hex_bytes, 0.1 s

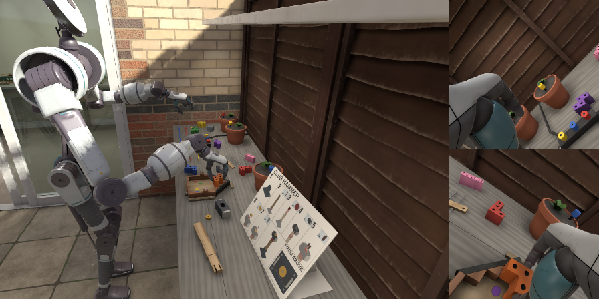R -22 737 1232, 2 100 -1, 98 -2 19, 29, tips 22 23 153, 22 89 155, 8 56 79. L -266 556 1863, 33 90 30, -93 36 -8, 42, tips 21 -15 153, 22 -100 155, 9 -55 93. Base. Camera 1571, 1 42 91, 100 -2 0

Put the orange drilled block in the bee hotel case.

8017F8820800800800E30800800800800800800800800800800800800800800800A4D800800800800800800800800800800800800
